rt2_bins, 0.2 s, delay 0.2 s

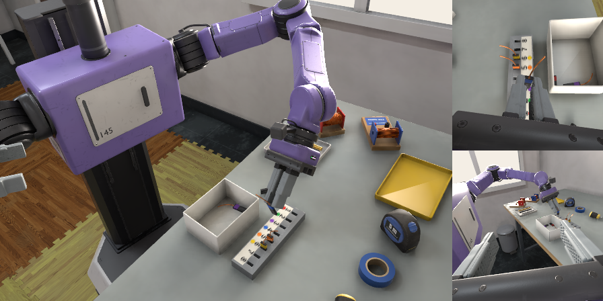R 298 -266 1037, 26 96 -13, 96 -25 9, 94. L 558 104 875, 18 -67 -72, -98 -2 -22, 11. Camera 917 -266 1452, -62 45 -65, 64 77 -7

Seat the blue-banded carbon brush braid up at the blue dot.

0 128 128 128 128 128 128 0 128 129 128 128 130 130 236
